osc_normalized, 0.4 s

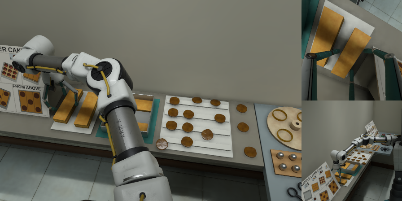R 602 256 839, 0 -1 -100, 11 99 -1, 90, tips 0 -51 199, 45 26 199, -45 26 199. Base. Camera 8 -210 1610, 64 9 -77, 11 -99 -2

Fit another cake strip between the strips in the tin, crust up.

[0.000, 0.003, -0.014, -0.002, 0.004, -0.002, 0.33, 0.000, 0.059, -0.004, -0.058, -0.033, -0.004, 0.052, -0.033, -0.005, 0.000, 0.000, 0.000]
